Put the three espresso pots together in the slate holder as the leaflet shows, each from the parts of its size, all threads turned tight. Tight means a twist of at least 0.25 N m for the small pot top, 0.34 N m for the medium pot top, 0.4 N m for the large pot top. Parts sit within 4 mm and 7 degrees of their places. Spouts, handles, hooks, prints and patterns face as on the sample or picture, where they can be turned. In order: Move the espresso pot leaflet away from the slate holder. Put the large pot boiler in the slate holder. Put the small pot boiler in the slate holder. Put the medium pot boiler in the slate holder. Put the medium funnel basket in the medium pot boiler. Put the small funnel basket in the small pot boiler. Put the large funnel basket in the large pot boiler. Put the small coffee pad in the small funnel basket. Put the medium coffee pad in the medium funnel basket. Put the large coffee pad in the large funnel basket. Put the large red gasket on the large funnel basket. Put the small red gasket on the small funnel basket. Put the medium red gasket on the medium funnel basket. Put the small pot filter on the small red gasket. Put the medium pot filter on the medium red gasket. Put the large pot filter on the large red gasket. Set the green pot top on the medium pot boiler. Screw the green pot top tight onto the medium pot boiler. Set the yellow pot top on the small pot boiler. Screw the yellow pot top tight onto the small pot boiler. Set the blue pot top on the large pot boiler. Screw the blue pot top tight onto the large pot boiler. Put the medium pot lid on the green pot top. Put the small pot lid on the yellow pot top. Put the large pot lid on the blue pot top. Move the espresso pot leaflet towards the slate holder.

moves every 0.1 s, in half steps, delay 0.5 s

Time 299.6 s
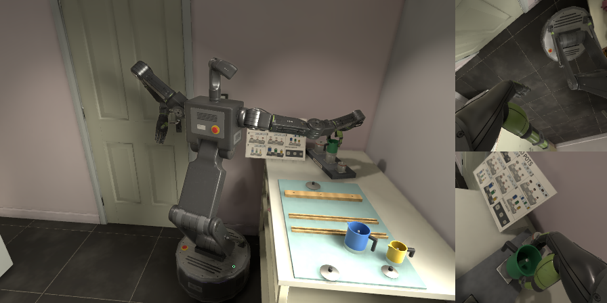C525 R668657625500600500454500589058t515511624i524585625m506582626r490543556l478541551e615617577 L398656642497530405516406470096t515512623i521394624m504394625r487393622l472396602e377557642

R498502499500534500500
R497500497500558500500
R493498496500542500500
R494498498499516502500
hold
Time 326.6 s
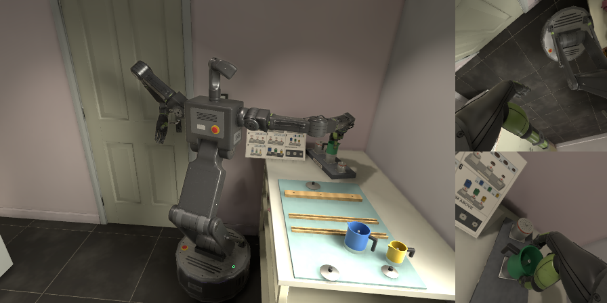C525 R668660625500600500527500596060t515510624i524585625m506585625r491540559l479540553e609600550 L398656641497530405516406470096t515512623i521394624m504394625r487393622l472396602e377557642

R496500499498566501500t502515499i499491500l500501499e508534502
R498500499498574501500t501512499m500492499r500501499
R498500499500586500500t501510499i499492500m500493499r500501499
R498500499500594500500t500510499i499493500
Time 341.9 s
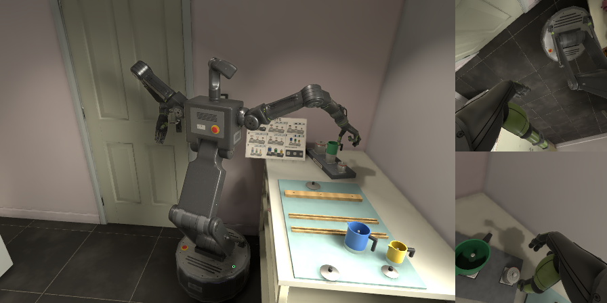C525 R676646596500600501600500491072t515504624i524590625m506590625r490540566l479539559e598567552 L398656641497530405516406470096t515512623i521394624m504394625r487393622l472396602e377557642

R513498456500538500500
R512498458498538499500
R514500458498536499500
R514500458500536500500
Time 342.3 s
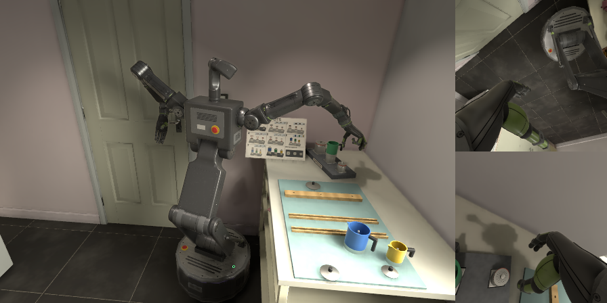C525 R679646586500600500593500463072t515504624i524590625m506590625r490540566l479539559e599567554 L398656641497530405516406470096t515512623i521394624m504394625r487393622l472396602e377557642

R513498456499536502500e513510514
R513498456498538501500
R512498458498538499500
R512498458500536500500
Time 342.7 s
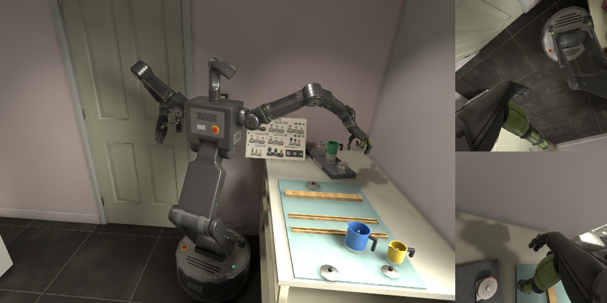C525 R682646576500600500579500438072t515504624i524590625m506590625r490540566l479539559e601569556 L398656641497530405516406470096t515512623i521394624m504394625r487393622l472396602e377557642

R515498456500536500500
R514498458498536499500
R511498462498532499500
R508498471500524500500
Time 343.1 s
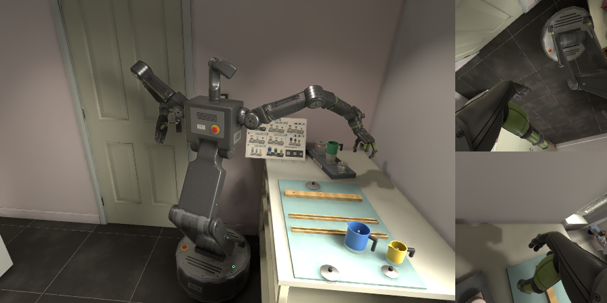C525 R685647566500600500558500418072t515504624i524590625m506590625r490540566l479539559e604572559 L398656641497530405516406470096t515512623i521394624m504394625r487393622l472396602e377557643

R504498480500518500500
hold
R498496499
hold
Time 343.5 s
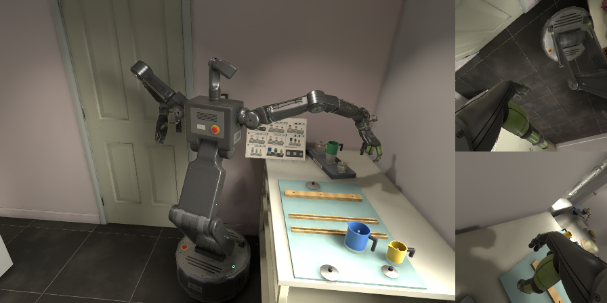C525 R688647557500600500534500406072t515504624i524590625m506590625r490540566l479539559e608579561 L398656641497530405516406470096t515512623i521394624m504394625r487393622l472396602e377557643

hold
hold
hold
B497498497
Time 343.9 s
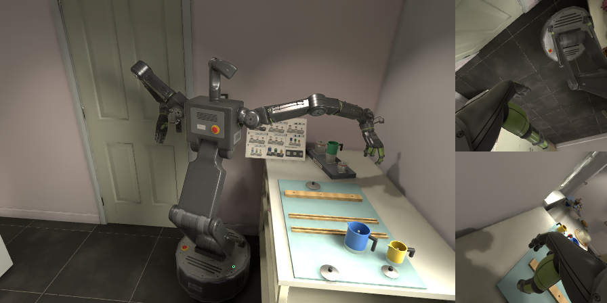C525 R689647554500600500527500404072t515504624i524590625m506590625r490540566l479539559e609581562 L398656641497530405516406470096t515512623i521394624m504394625r487393622l472396602e377557643

B489494489
B477488477
B466482465
B457477456
B450474450
B446472447
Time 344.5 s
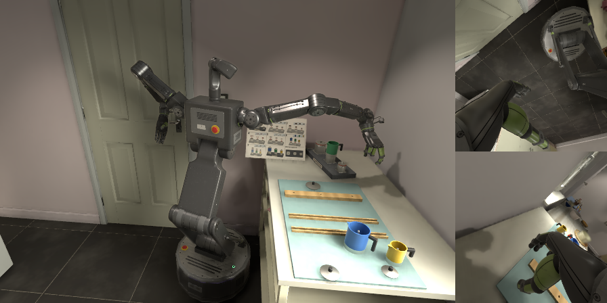C525 R689646553500600500526500403072t515504624i524590625m506590625r490540566l479539559e609581558 L399656642496530405516406470096t515512623i521394624m504394625r487393622l472396602e378557642

B446472446
B449474449
B454477454
B462480461
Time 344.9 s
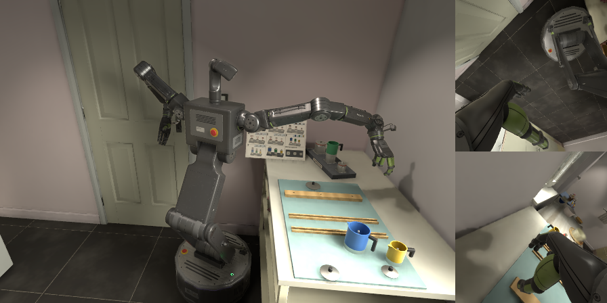C525 R683646511500600500515500401072t515504624i524590625m506590625r490540566l479539559e603581522 L405656632485530406512406468096t515512623i521394624m504394625r487393622l472396602e385557634

B472485471
B483491483
hold
hold
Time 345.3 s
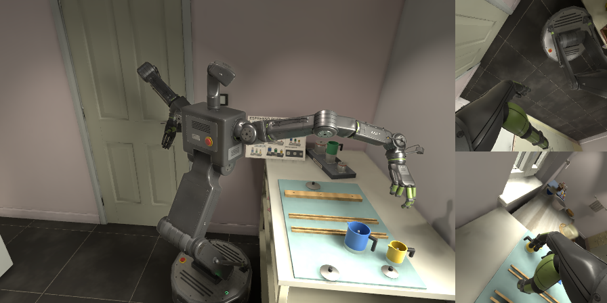C525 R668647453500600501499501400072t515504624i524590625m506590625r490540566l479539559e591581478 L412656617470530409507406467096t515512623i521394624m504394625r487393622l472396602e393557624

hold
hold
hold
R497500492
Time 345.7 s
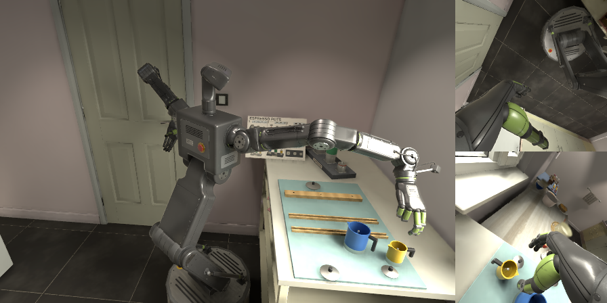C525 R656647426500600501491501400072t515504624i524590625m506590625r490540566l479539559e584581463 L414656610463530412504406466096t515512623i521394624m504394625r487393622l472396602e395558620

hold
hold
hold
hold
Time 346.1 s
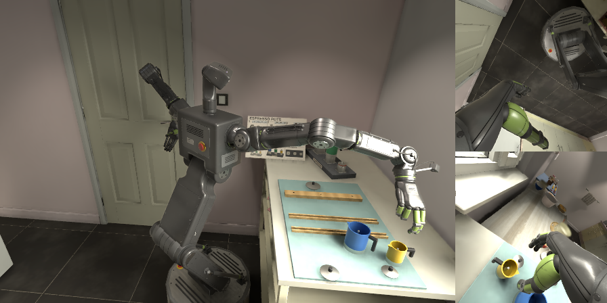C525 R657646429500600500492500400072t515504624i524590625m506590625r490540566l479539559e584581463 L415656612463529412505406467096t515512623i521394624m504394625r487393622l472396602e395557620

R498510502
R498526502
R500544502
R500556504
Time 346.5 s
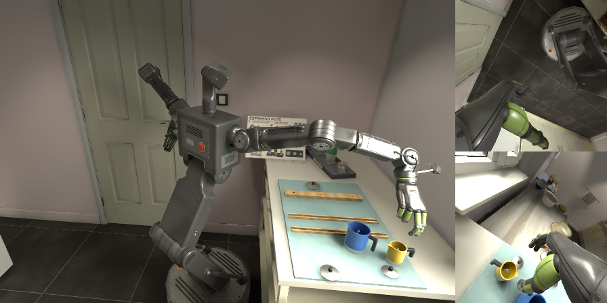C525 R657647428500600500492500400072t515504624i524590625m506590625r490540566l479539559e584581463 L415656611463530412505406466096t515512623i521394624m504394625r487393622l472396602e395557620

R500562504
R500558504
R500544502
R500526504
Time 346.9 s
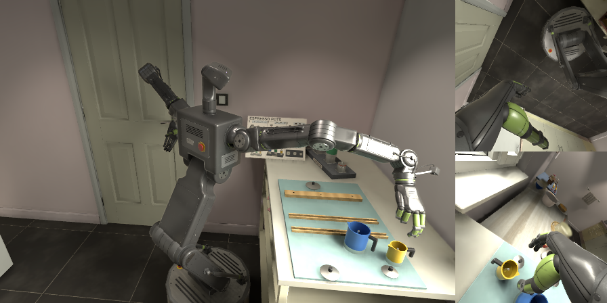C525 R657651428500600500492500400072t515504624i524590625m506590625r490540566l479539559e585584463 L415656611464530412504406466096t515512623i521394624m504394625r487393622l472396602e395557620

R498510502
R498500502
hold
hold
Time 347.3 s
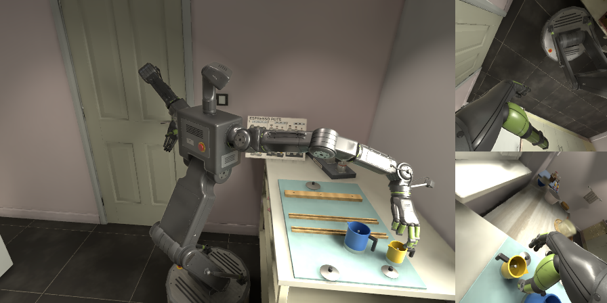C525 R657664429500600500492500400072t515504624i524590625m506590625r490540566l479539559e587591462 L415656611463530412505406466096t515512623i521394624m504394625r487393622l472396602e395557620

R502510506
R505522508t500501500i500499500m500499500
R502530506e511516511
R500530502t500507500i500493500m500494500
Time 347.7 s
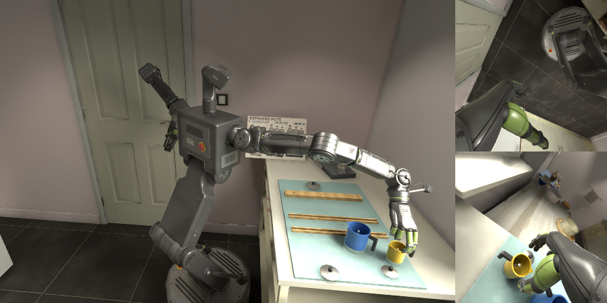C525 R657667429500600500492500400072t515504624i524590625m506590625r490540566l479539559e587592462 L415656611463530412505406466096t515512623i521394624m504394625r487393622l472396602e395557620

R500528502t500513500i500487500m500488500
R498524502t500512500i500488500m500488500
R498512500t500505500i500498500m500498500
Rt501513499i499495500m500496499r500500498l500501499
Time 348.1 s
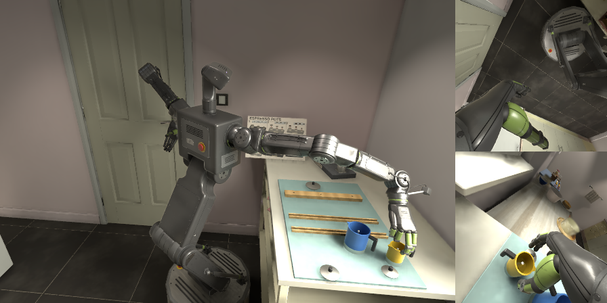C525 R658671430500600500492500400071t515504624i523589625m506590625r490540566l479539559e589595463 L415656611463530412505406466096t515512623i521394624m504394625r487393622l472396602e395557620

Rt503527494i499488498m500491497r500500497l500500497
Rt503533491i499483497m500486496r500500497l501500497
Rt503530492r500500497l501501497
Rt503531491i498480496m499483496r500500497l501501498
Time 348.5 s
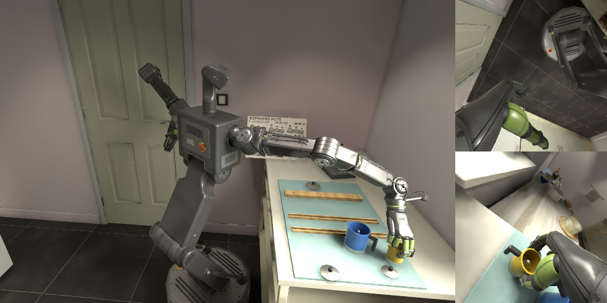C525 R658677430500600500492500400050t515514624i524579625m506579625r490540566l479539559e590598464 L415656611463530412505406466096t515512623i521394624m504394625r487393622l472396602e395557620

R500494502t502526494i498482497m499486497r500500497l500500498
R500480504t502522495i499486498m500489498r500500497l500500498
R500462506500496500500t501519496i499488498m500491498l500500498
R501458514500484498500t501515498i499490499m500493499r500501497l500501498
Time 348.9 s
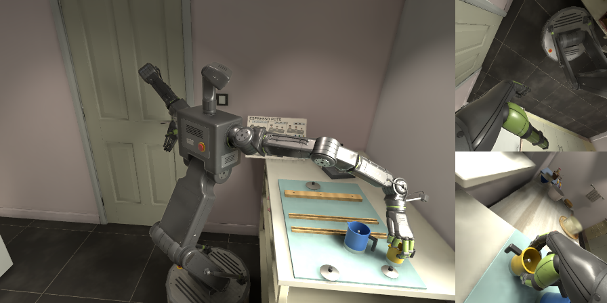C525 R658677430500600500492500400046t515518624i524579625m506579625r490540562l479539556e590598464 L415656611463530412505406466096t515512623i521394624m504394625r487393622l472396602e395557620

R500462520498474498500t501511498i499492499m500495499
R498474522498468500500t501511498i499493499l500501499
R498484522500466500500i499492499r499501499l500501499
R500490524502464500500t501516498i499490499m500494499
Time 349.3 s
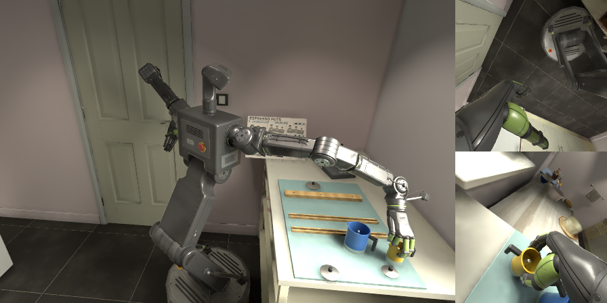C525 R659673430500600500493500400046t515517624i524579625m506578625r490540559l479540553e589596463 L415656611463530412505406466096t515512623i521394624m504394625r487393622l472396602e395557620

R500490524500464500500t502521496i499488498m500491498r500502499
R500490524500464500500t502523495i499487498
R500488524500464500500t502522496
R500488524500464500500t502521496i499488498
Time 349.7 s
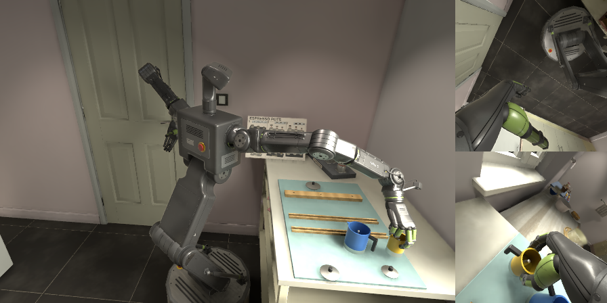C525 R658668434500600500516500401047t515516624i524579625m506578625r490541557l478541551e585587460 L414656611464530412505406466096t515512623i521394624m504394625r487393622l472396602e395557620

R498490524500464500500e488472501
R500490524500464498500t502519497i499489499m500492499
R500488524500464498500t502518497m500493499
R500490524502464500500i499490499
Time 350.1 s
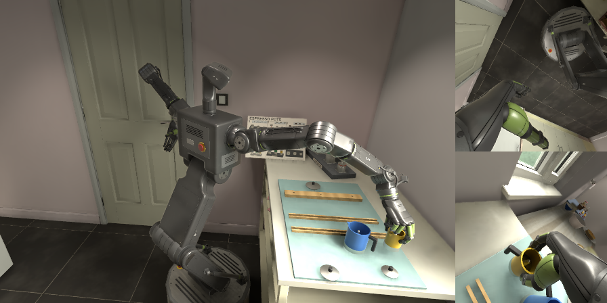C525 R659667439500600500542500409046t515516624i524578625m506578625r490543556l478542551e581581459 L415656611463530412505406466096t515512623i521394624m504394625r487393622l472396602e395557620

R500488524502464500500t501517497
R500488524500466500500t501516497m500494498
R500490522500466498500t501515498i499491499
R500490524500464498500m500494499
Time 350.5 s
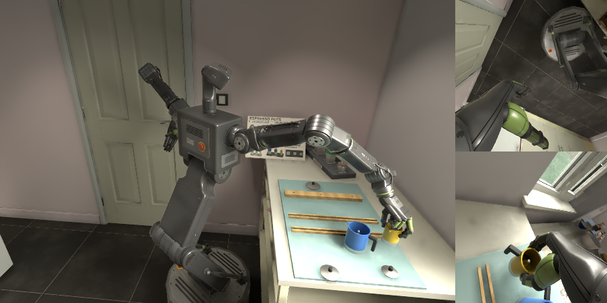C525 R659666444500600499566500425047t515516624i524578626m506578625r490543556l478542551e578575459 L415656611463530412505406466096t515512623i521394624m504394625r487393622l472396602e395557620

R500488524500464500500
R500488524500464500500t501516498i499490499
R500488524500464498500t501516497
R500490524500464498500
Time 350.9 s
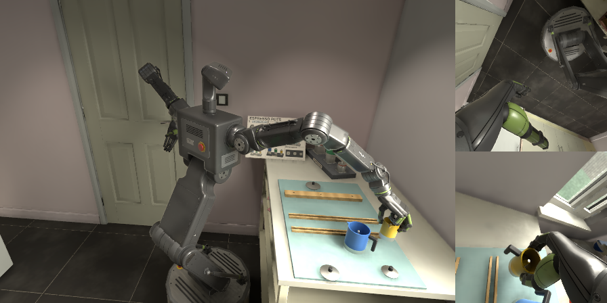C525 R659664448500600500583500445047t515516624i524578626m506578625r490543556l478542551e575573457 L415656611463530412505406466096t515512623i521394624m504394625r487393622l472396602e395557620

R500490524500464500500
R500490522500464500500t502515498i499491499
R500488522500464500500
R500488524500464500500
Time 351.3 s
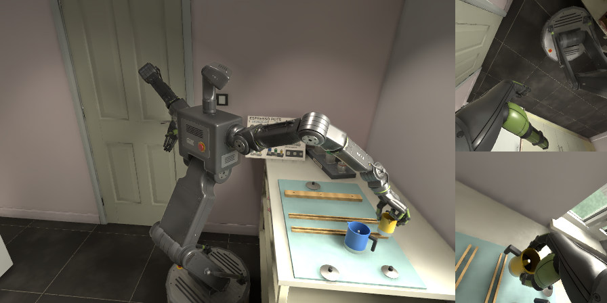C525 R659663453500600500595500470047t515516624i524578626m506578625r490543556l478542551e572574454 L415656611463530412505406466096t515512623i521394624m504394625r487393622l472396602e395557620

R500490524500464500500t501514498
R500490524500462500500
R500488524498462500500
R500490524498464500500
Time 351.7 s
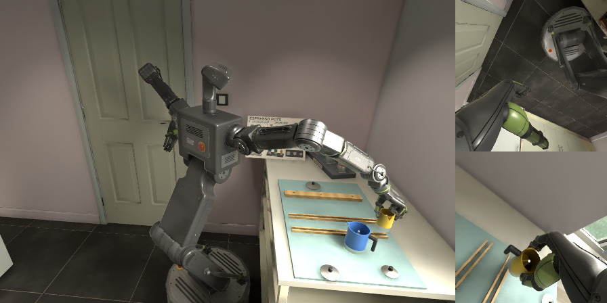C525 R659661458500600500600500497047t515516624i524579626m506578625r490543556l478542551e569579448 L415656611463530412505406466096t515512623i521394624m504394625r487393622l472396602e395557620

R500490524500464498500
R500490524500464498500
R500488522500464500500
R500490524500464500500
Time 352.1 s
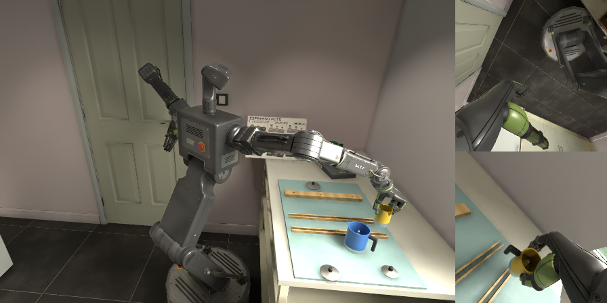C525 R660660463500600500597500525047t515516624i524578626m506578625r490543556l478542551e567587444 L415656611464530412505406466096t515512623i521394624m504394625r487393622l472396602e395557620

R500490524500464500500
R500490524500464500500
R500488524500464500500
R500490522500464500500
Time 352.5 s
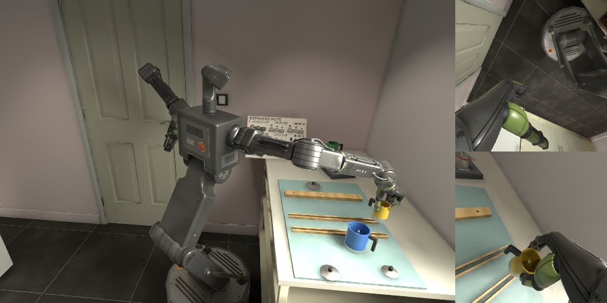C525 R660659467500600500586500550047t515516624i524578626m506578625r490543556l478542551e568593443 L415656611464530412505406466096t515512623i521394624m504394625r487393622l472396602e395557620

R500490522500464500500
R500490524500464500500
R500490524500464500500
R500490522500464500500
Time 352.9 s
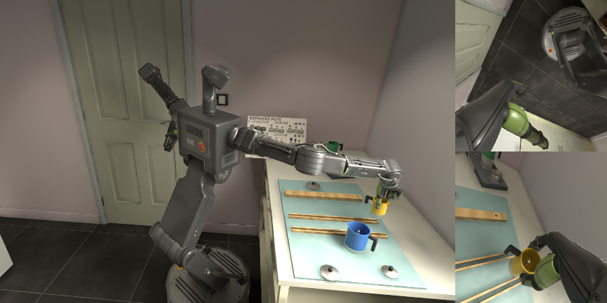C525 R660657472500600500569500572047t515516624i524578626m506578625r490543556l478542551e572598445 L415656611463530412505406466096t515512623i521394624m504394625r487393622l472396602e395557620

R500490522500464498500
R500492522498466498500
R500492520498470500500
R499492516500476502500
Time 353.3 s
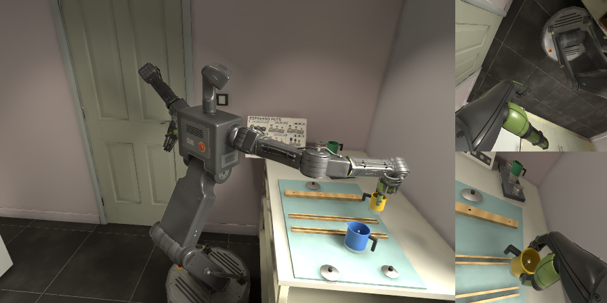C525 R660656477500600500547500588047t515516624i524578626m506578625r490543556l478542551e578603450 L415656611464530412505406466096t515512623i521394624m504394625r487393622l472396602e395557620

R497494512500484500500
hold
R498496502500498500500
hold
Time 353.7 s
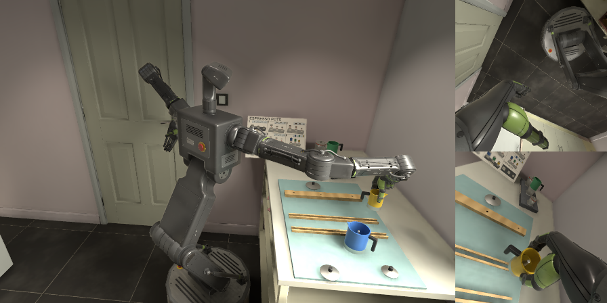C525 R661655481500600500522500597047t515516624i524578626m506578625r490543556l478542551e585607456 L415656611463530412505406466096t515512623i521394624m504394625r487393622l472396602e395557620

hold
B501500501
B507504508
B518511522
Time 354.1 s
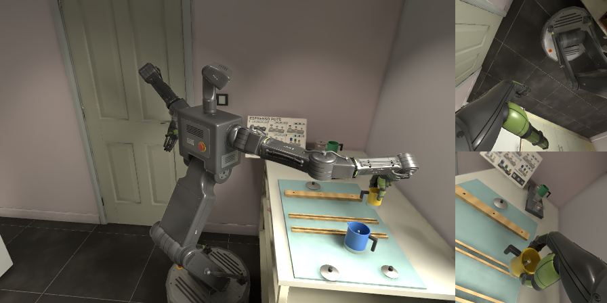C525 R660654483500600500515500599047t515516624i524578626m506578625r490543556l478542551e587609459 L415656611463530412505406466096t515512623i521394624m504394625r487393622l472396602e395557620

B530519537
R501496518 B540525550
B547529557
R498496508498500500500 B549531560
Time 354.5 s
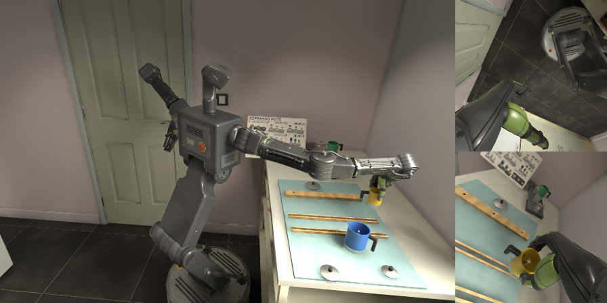C525 R661654485500600501514499599047t515516624i524578626m506578625r490543556l478542551e588609461 L414656611464530412505406466096t515512623i521394624m504394625r487393622l472396602e395557620

B547531558
B542527552
B533521542
B522514529
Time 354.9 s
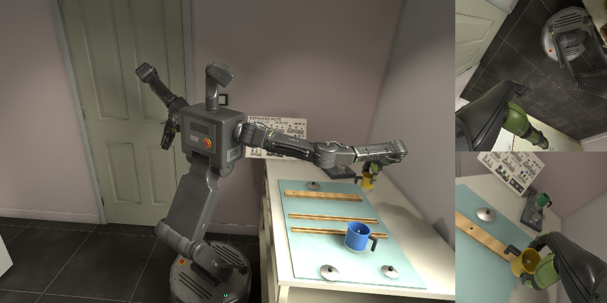C525 R671654531500600500500500600047t515516624i524578626m506578625r490543556l478542551e602609497 L409656621477530407510406468096t515512623i521394624m504394625r487393622l472396602e388558627

B510507514
hold
hold
hold
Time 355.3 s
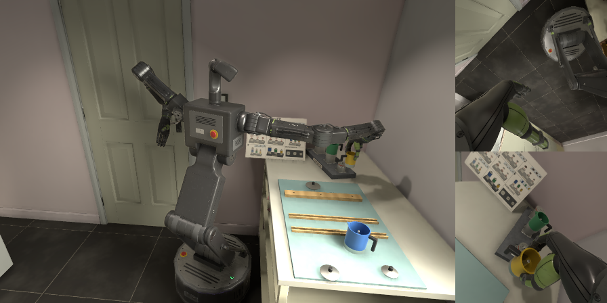C525 R674654585500600499484501599047t515516624i524578626m506578625r490543556l478542551e611609538 L400656632492529405515406470096t515512623i521394624m504394625r487393622l472396602e379557632

hold
hold
hold
hold
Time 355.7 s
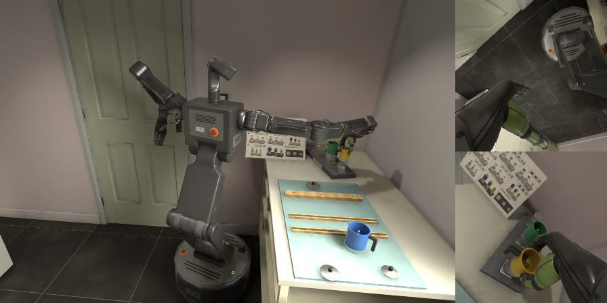C525 R673654590500600500482500598047t515516624i524578626m506578625r490543556l478542551e611608544 L398656631495530405515406469096t515512623i521394624m504394625r487393622l472396602e378557633

R499496498
hold
hold
R496506507500498500500
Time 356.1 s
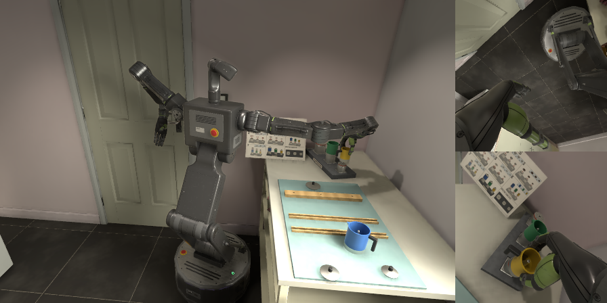C525 R673654591500600500482500598047t515516624i524578626m506578625r490543556l478542551e611609544 L399656632494530405515406470096t515512623i521394624m504394625r487393622l472396602e377557633

R496520515500494500500
R496526514500494500500
R496524507500496500500
R497520503
